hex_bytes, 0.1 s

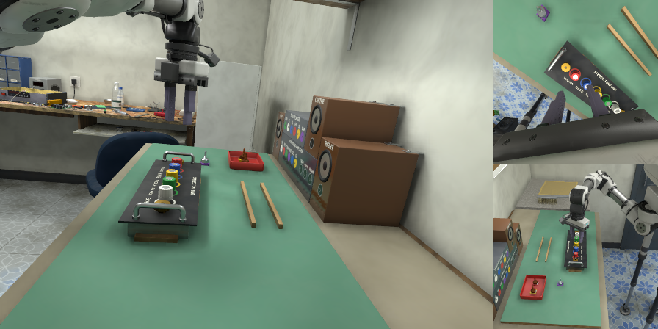R -140 101 670, 0 100 -1, 87 -1 -49, 41. Base. Camera 272, 3 27 96, 99 -12 0

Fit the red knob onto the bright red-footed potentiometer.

7FE7FF7E8800800800A0B800800800
